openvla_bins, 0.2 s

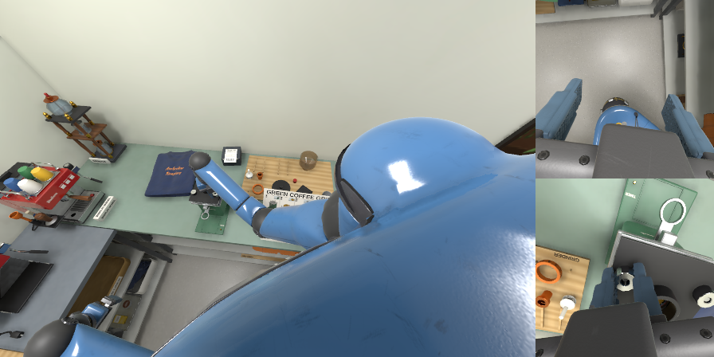R -243 70 824, 0 57 82, -93 30 -21, 21. L -518 437 560, -32 44 84, 37 -76 54, 94. Base. Head -38 55. Camera 1741, 0 -57 -82

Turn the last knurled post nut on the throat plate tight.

127 128 128 128 168 186 34 128 128 128 128 128 128 255 128 128 128 128 128
